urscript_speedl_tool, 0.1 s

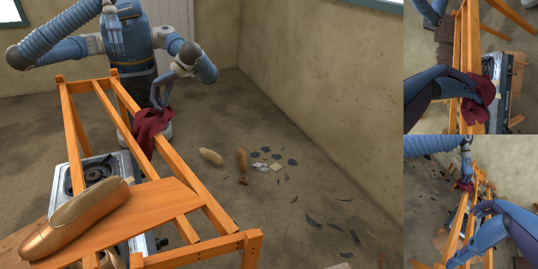R -385 380 1188, 0 100 0, 26 0 -97, 116, tips 15 -27 139, 23 111 142, 6 111 142, -11 111 137. L -159 512 861, -9 89 -45, 97 -2 -23, 2, tips 17 -30 145, 25 -49 143, 6 -46 142, -11 -42 137. Camera 1290, -1 60 80, 100 2 0

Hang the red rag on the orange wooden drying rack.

speedl(in_tool([0.000, 0.000, 0.000, 0.00, 0.00, 0.00]), a=5) # right
rq_move(0) # right
set_thumb([0.000, 0.000, 0.000]) # right
set_index([0.000, 0.000, 0.000]) # right
set_middle([0.000, 0.000, 0.000]) # right
set_ring([0.000, 0.000, 0.000]) # right
speedl(in_tool([0.050, -0.003, 0.095, 0.00, 0.00, 0.00]), a=5) # left
rq_move(255) # left
set_thumb([0.000, 0.000, 0.000]) # left
set_index([0.000, 0.000, 0.000]) # left
set_middle([0.000, 0.000, 0.000]) # left
set_ring([0.000, 0.000, 0.000]) # left
